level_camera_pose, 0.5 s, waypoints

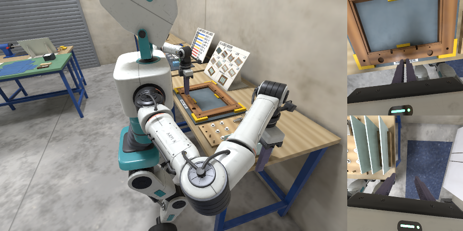R 241 494 403, 0 100 0, 17 0 -99, 68. L 47 548 1024, 1 100 -1, 28 -1 -96, 8. Base. Camera 629, -4 58 81, 100 7 0
R560624351500600500517500401068 L512637506501600499528499404008 B500500500

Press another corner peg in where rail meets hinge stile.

L501636546500600500528500404000
